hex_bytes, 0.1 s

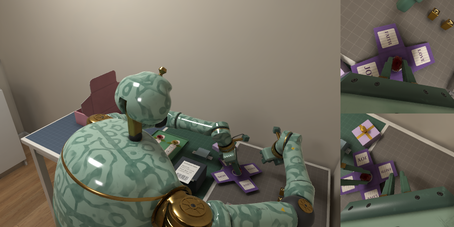R 424 693 828, -5 84 54, 98 -8 20, 15. L 306 746 829, 45 89 -9, -17 -1 -99, 26. Base. Camera 779, 0 49 87, 100 -1 0

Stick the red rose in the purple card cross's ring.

81186689D83A830770DC77E1807826800800800CCC800800800
